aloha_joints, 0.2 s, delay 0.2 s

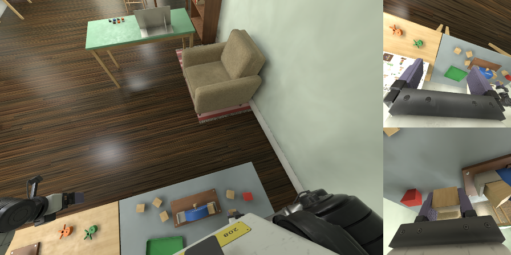R joints -17 39 -87 101 -33 -69 -62, -34 -186 99, 27 -8 -96, 27 96 0, 43. L joints -12 68 3 123 67 -94 29, 341 450 436, 0 0 -100, 0 -100 0, 94. Torso joints 643. Base. Camera 215 -23 1009, 38 -16 -91, -39 -92 0
[-0.203, 1.190, 0.053, 2.140, 1.171, -1.638, 0.507, 1.00, -0.289, 0.679, -1.518, 1.763, -0.577, -1.212, -1.085, 0.46, 0.643, 0.000, 0.000, 0.000]

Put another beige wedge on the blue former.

[-0.204, 1.191, 0.053, 2.140, 1.171, -1.638, 0.507, 1.00, -0.319, 0.668, -1.367, 1.908, -0.285, -1.254, -0.959, 0.36, 0.643, 0.000, 0.000, 0.000]
